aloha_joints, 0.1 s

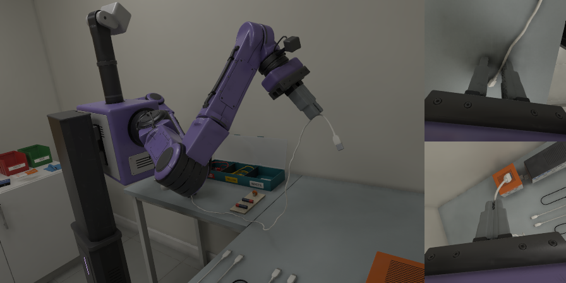R joints 113 118 115 117 -7 157 6, 237 -655 440, 19 -59 -79, -97 4 -26, 2. L joints 95 15 56 117 59 69 -12, 316 20 14, 0 1 -100, -99 12 0, 24. Torso joints 759. Base. Camera -336 -1012 573, 60 76 -26, 76 -64 -12
[1.653, 0.270, 0.971, 2.051, 1.024, 1.210, -0.211, 0.26, 1.968, 2.051, 2.008, 2.050, -0.116, 2.748, 0.113, 0.02, 0.759, 0.000, 0.000, 0.000]

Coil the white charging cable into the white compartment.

[1.653, 0.270, 0.971, 2.051, 1.024, 1.210, -0.211, 0.26, 1.969, 2.051, 2.008, 2.050, -0.116, 2.748, 0.113, 0.00, 0.759, 0.000, 0.000, 0.000]
